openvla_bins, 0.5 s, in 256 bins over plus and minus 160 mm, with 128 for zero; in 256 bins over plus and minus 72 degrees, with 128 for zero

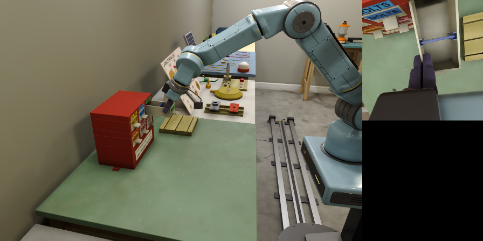R -52 -40 931, -44 75 50, 25 -44 86, 1. Base. Camera 552, -1 -89 -45

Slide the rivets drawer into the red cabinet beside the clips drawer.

125 128 128 127 128 127 50 128 128 128
